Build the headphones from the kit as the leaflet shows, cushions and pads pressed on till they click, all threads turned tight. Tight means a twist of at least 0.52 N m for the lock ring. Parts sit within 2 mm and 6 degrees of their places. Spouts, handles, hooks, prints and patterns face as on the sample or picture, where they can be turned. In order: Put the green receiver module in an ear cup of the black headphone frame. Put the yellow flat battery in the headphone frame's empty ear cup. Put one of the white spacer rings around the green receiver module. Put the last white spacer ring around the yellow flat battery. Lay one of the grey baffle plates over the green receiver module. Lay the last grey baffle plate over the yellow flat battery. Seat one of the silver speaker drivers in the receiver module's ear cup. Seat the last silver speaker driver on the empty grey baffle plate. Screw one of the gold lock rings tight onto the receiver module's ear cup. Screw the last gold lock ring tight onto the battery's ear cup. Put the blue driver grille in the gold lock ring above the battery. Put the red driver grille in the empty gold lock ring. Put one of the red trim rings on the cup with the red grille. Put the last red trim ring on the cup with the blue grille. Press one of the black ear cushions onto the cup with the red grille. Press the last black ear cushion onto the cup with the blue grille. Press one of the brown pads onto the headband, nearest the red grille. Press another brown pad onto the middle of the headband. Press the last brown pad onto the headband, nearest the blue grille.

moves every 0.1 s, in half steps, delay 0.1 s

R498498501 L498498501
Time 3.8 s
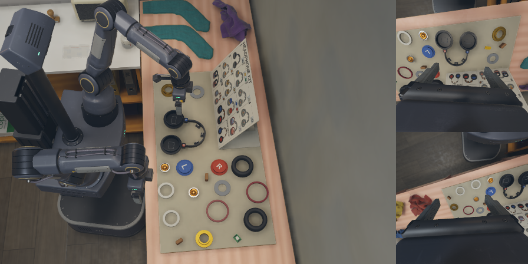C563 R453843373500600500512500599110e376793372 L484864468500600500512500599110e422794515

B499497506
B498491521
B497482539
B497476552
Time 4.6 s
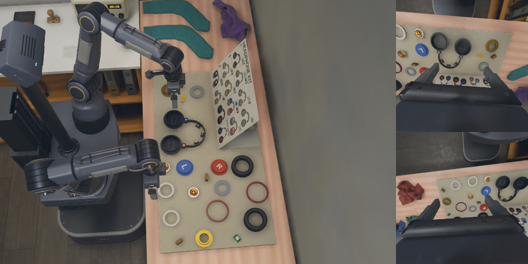C563 R464843377500600500492500600110e388793362 L477864476500600500492500600110e407794510

hold
hold
hold
hold
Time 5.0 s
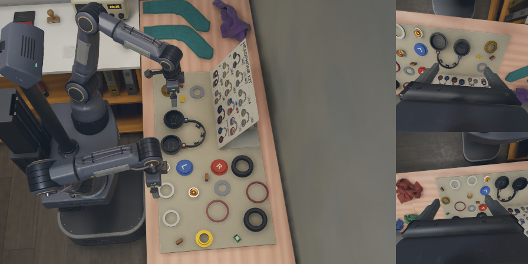C563 R465843378500600500492500600110e389793361 L476864477500600500492500600110e407794510

R515516494500506500460 L490498517
R535534486500512500460 L482498540
R558556475500520500460 L471500566
R574570469500528500500 L462500586
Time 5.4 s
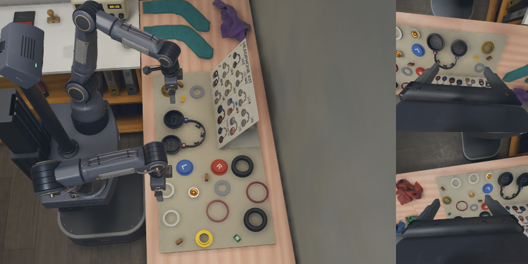C563 R472850374499600500500500600109e395793361 L473864484500600500492500600110e402794513

R585582464499532498460 L455498598
R587584463499532498460 L455498600
R589586462499532498460 L455498604
R589586462499532498469 L455498604
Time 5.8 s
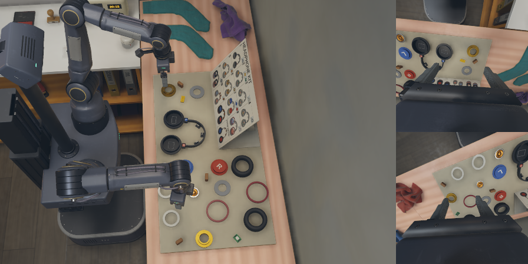C563 R490868366499600500523500597051e414798358 L465864506500600500492500600110e388793518

R589584462499532498500 L455498600
R587582463499530498500 L457498591
R591586462499532498500 L465500574
R589584462499532498500 L477500552
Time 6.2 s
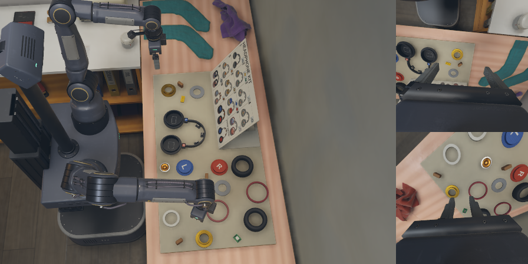C563 R509886358499600500545500589034e434808356 L456864525500600500492500600110e379793519

R591586462499532498500 L489498526
R591586462499532498500 L494498510
R587582463499532498500
R583578464499530498500
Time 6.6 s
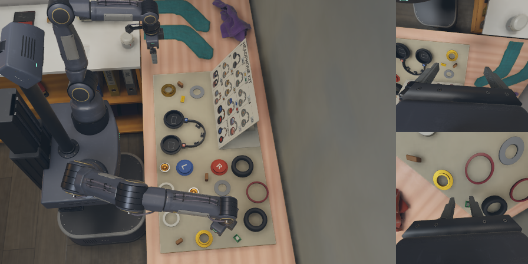C563 R528904350499600500564500577034e453826357 L455864528500600500492500600110e378793519

R569564472499524498500
R548544480499518498500
R524520491
hold
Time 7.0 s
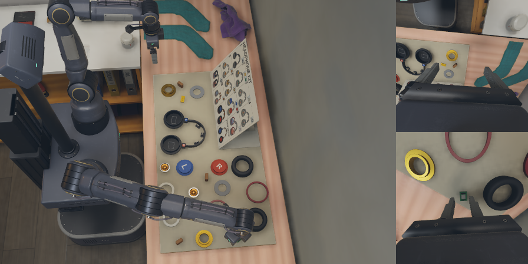C563 R539915346499600500574500567034e463842359 L455864528500600500492500600110e378793519

hold
hold
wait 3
R498496501 L496498501
hold
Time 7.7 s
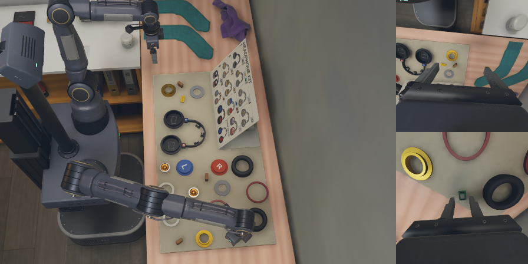C563 R539915346500600500574500567034e463842359 L455864528500600500492500600110e378793519

hold
hold
R498512501500502500500
R499528502
R498532501500502500500
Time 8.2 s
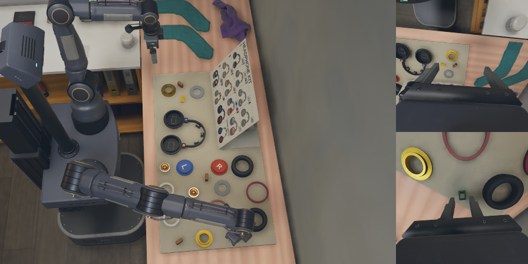C563 R539916346500600500574500567034e464843359 L455864528500600500492500600110e378793519

R498524501
R498516501
R498508501
hold
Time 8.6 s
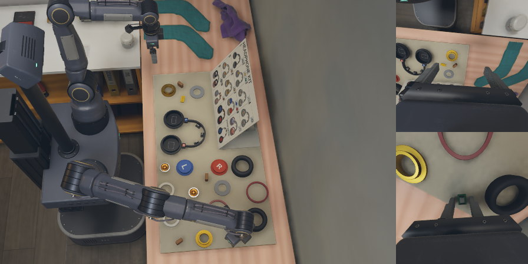C563 R540921346500600500575500566034e464845358 L455864528500600500492500600110e378793519

hold
R498498501500500500481
hold
hold
hold
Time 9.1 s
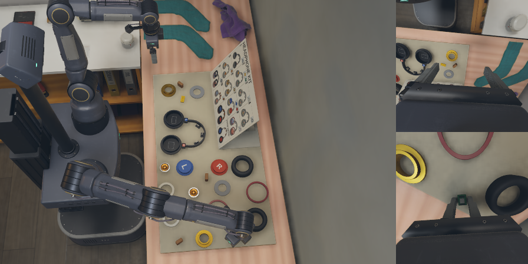C563 R540922346500600500575500566020e464845358 L455864528500600500492500600110e378793519

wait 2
R498498501499500498495
hold
R498498501500500500500
hold
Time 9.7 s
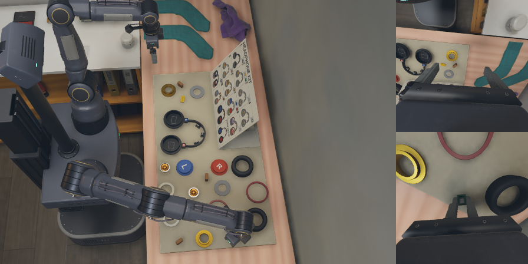C563 R540921346500600500575500566020e464845358 L455864528500600500492500600110e378793519

hold
R495480504500498500500
R489462511500492500500
R473464537500476500500
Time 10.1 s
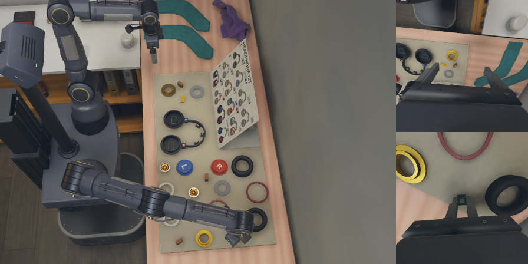C563 R539919346500600500574500567020e463842359 L455864528500600500492500600110e378793519

R453480563500458500500e465434495
R439488586500442500500
R430488599500434500500
R426490606500428500500
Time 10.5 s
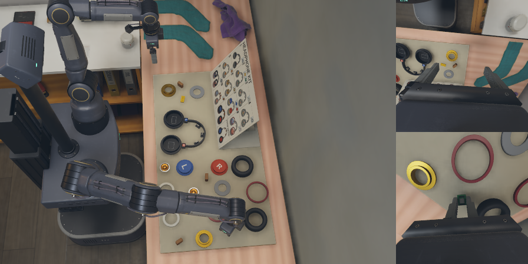C563 R529915361500600500547500588020e454827359 L455864528500600500492500600110e378793519

R425492604501428502500
R424492607501428502500
R424490607501428502500
R427490602500430500500e480474510
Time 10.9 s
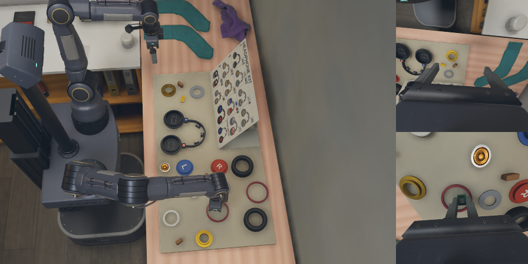C563 R514913384500600500496500600020e448816362 L455864528500600500492500600110e378793519

R427492602500432500500
R427492602501432502500
R425492604501430502500
R427492604501430502500
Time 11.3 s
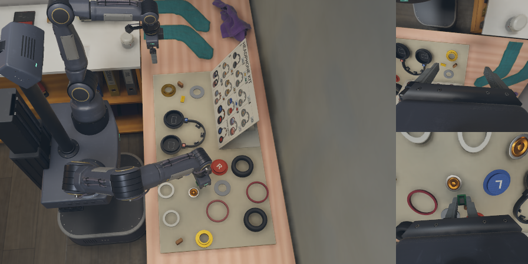C563 R499912406500600500447500585020e445812366 L455864528500600500492500600110e378793519

R426492606502428499500
R425492604502428499500
R425492602500430500500
R432492596501434502500
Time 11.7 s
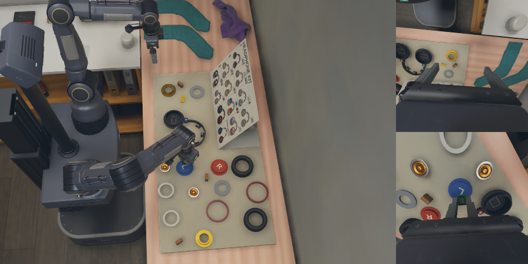C563 R484910428500600500411500546020e446811374 L455864528500600500492500600110e378793519

R439492586501442502500e519512538
R453502561500458500500e519514530
R472510535500476500500e514510521
R488508516502488499500
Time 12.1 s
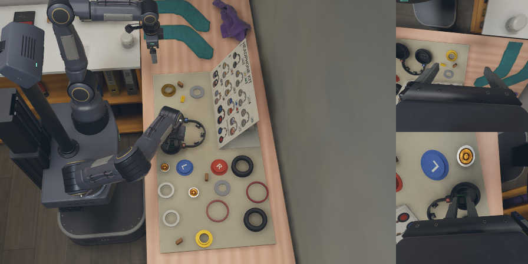C563 R473910444500600500401500510020e450813381 L455864529500600500492500600110e378793519

hold
hold
hold
hold
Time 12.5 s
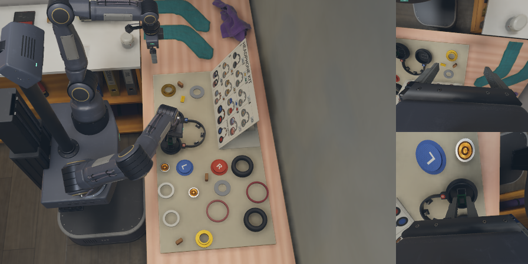C563 R472911446500600500400500507020e450813381 L455864529500600500492500600110e378793519

hold
R499500496
hold
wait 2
R498514499498500501500
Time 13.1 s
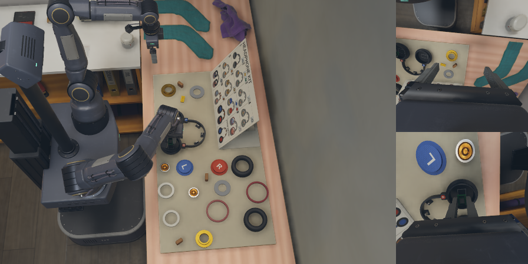C563 R472911445500600500400500507020e450813381 L455864529500600500492500600110e378793519

R498530499
R498538501498500501500
R499536498498500501500
R499528498
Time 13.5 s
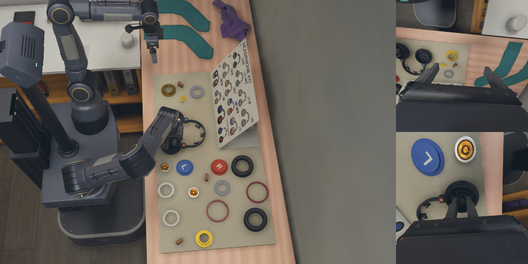C563 R472917445500600499400500507020e453816384 L455864529500600500492500600110e378793519

R498518499
R498508499
hold
hold
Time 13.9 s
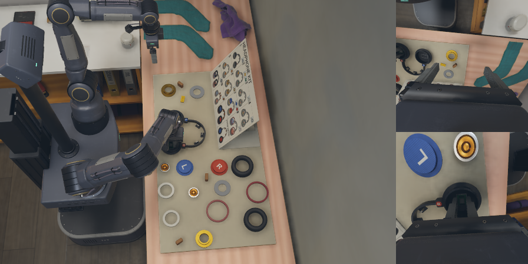C563 R472921445500600499400500507020e454817384 L455864529500600500492500600110e378793519

R499500498500500500510
R499500498500500500508
hold
hold
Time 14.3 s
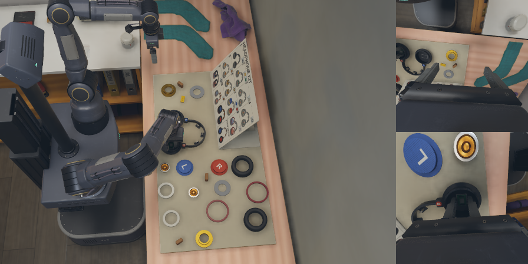C563 R472921445500600499400500507028e454817384 L455864529500600500492500600110e378793519

R498488499 L502508493500492500460
R498468499 L513526486500480500460
R498442494 L528550473500462500460
R498422484 L541574461500446500500
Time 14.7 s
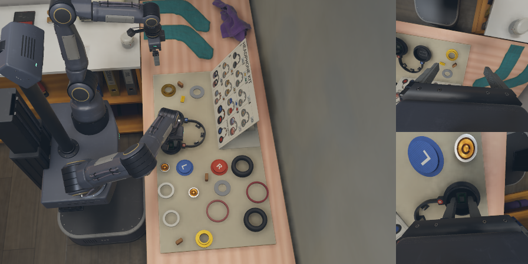C563 R472915445500600499400500507028e451814382 L458870526500600500477500597107e382793519

R495418462 L552588454499434498460
R491432432 L555594451499428498460
R488452406 L555598451499424498460
R488468391 L555598451502426499460
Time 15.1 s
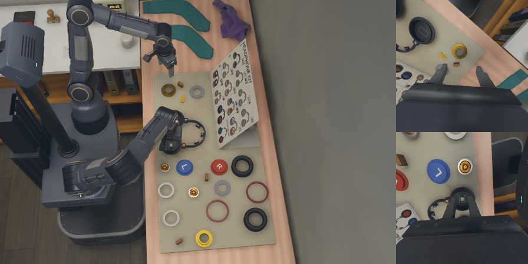C563 R471900432500600499400500507028e439806370 L470890516500600500432500574058e400795518

R488476385e421474427 L555596451502426499500
R488478383 L553594454499428498500
R488478383500500500500 L548584457499436498500
R487480387 L535562469499452498500
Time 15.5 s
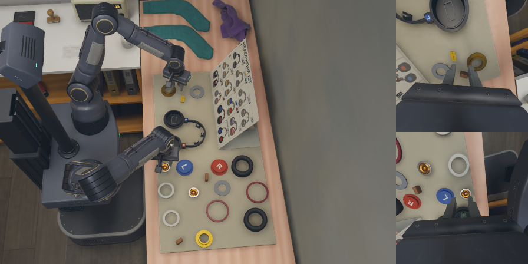C563 R468895408500600500400500507028e420800358 L481910506499600500405499531030e421801512

R487482404500500500500 L522536481499470498500
R490486428
R494490456 L502502499
R497496482
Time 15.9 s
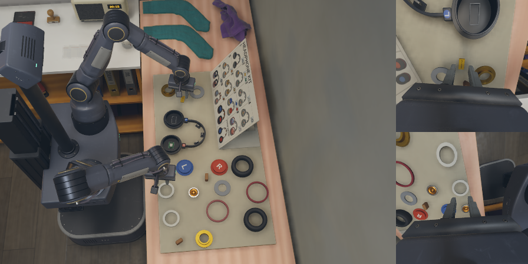C563 R466893392500600500400500507028e407797356 L484915504500600500402500518030e426803510

R499498496 L498500501
hold
hold
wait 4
L499512502500498500500
